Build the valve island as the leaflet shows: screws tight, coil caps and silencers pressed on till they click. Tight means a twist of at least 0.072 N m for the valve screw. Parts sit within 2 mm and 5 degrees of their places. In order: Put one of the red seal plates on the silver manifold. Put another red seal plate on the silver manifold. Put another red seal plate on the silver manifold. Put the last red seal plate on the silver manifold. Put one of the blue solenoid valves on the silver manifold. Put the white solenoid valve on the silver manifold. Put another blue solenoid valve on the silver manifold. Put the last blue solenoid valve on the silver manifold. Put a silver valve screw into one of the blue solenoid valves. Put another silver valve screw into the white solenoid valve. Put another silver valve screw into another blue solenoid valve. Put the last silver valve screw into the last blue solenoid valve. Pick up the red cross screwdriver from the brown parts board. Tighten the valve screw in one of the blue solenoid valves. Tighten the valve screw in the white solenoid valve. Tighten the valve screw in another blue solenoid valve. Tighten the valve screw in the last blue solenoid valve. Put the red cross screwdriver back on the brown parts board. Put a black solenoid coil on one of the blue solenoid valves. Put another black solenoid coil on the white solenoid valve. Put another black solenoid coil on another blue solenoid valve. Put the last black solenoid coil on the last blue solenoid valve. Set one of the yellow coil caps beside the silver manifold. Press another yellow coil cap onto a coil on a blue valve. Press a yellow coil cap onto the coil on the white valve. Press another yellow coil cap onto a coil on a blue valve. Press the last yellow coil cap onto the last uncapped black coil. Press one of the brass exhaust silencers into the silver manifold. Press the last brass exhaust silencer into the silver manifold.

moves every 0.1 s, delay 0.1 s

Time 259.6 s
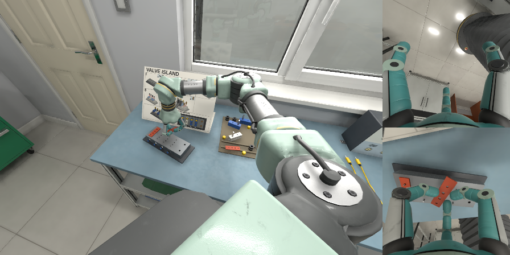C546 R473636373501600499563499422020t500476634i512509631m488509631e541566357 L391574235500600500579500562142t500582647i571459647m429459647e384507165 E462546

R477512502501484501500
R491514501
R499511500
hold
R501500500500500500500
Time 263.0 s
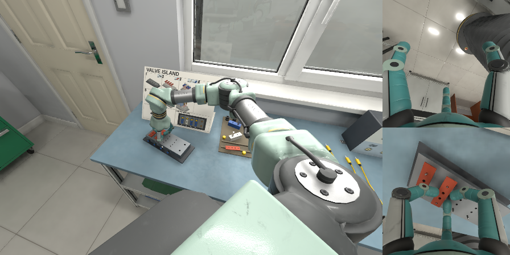C546 R462645374492599508583511446020t500476634i512509631m488509631e535571356 L391574235500600500579500562142t500582647i571459647m429459647e384507165 E462546

R501503499
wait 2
Ri500498499m500498499
Rt500502498i504500500m496500500
Rt500498499i509503501m491503501
Rt500497500i511504502m489504502
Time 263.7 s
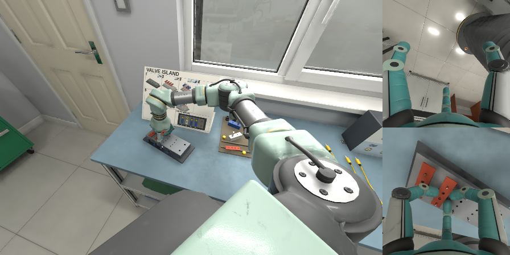C546 R462646374492599508583511446020t500476633i512509631m488509631e535572356 L391574235500600500579500562142t500582647i571459647m429459647e384507165 E462546

Rt500496501m491504502
Rt500498500
hold
R501499500m498502501
Rm498501501
hold
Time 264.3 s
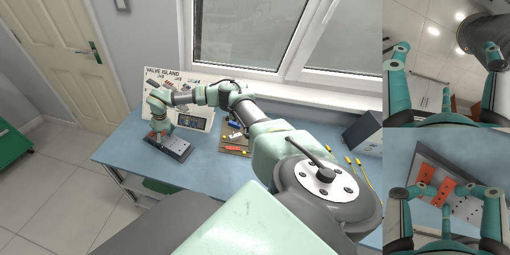C546 R462646374492599508583511446038t500473633i523513632m477513632e535572356 L391574235500600500579500562142t500582647i571459647m429459647e384507165 E462546

R502494499m498501501
R504482499
R513474498500494499500m499501501
R529477496501481498500m501500500
R546486493501469496500
R557493491501462496500
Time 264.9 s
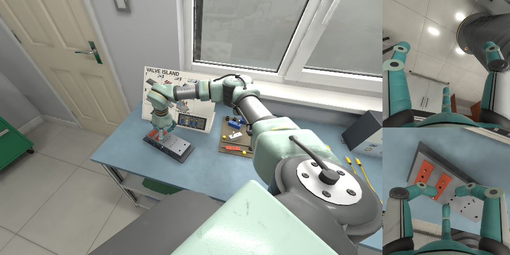C546 R465640374492599508586510450039t500473633i523513633m475514633e540567357 L391574235500600500579500562142t500582647i571459647m429459647e385507165 E462546

R561495491501460496500
R562496491500459496500
R562496491500459496500
R561496490500460496500
R561496491500460496500
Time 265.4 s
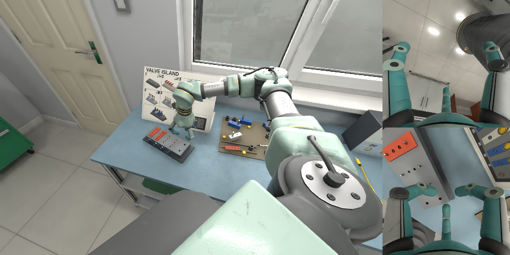C546 R493637370495600505599505514038t500473633i523513633m476514633e564561354 L391574235500600500579500562142t500582647i571459647m429459647e384507165 E462546

R561496491500459496500
R561497491500459497500
R561499490500459497500
R561501490499459497500
R561504491499459497500
